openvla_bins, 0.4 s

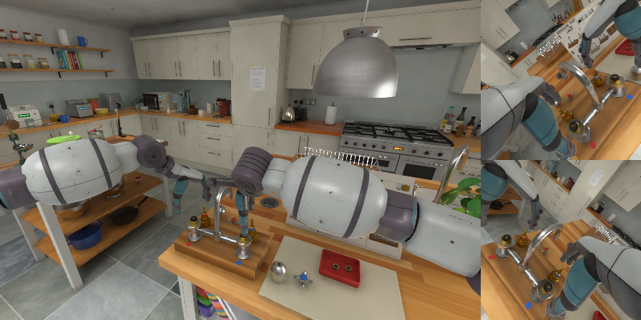R 18 183 681, 0 92 38, 8 -38 92, 102, tips 22 -2 153, 30 118 155, 6 123 155. L -170 153 760, 0 93 38, -69 27 -67, 102, tips 22 2 153, 30 -119 155, 6 -123 154. Base. Head 23 22. Camera 619, 0 -93 -38

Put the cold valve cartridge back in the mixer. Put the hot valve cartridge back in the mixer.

132 121 134 128 113 122 150 128 139 128 128 117 128 128 117 128 132 120 133 128 143 134 149 128 117 128 128 139 128 128 139 128 128 128 128 128 128
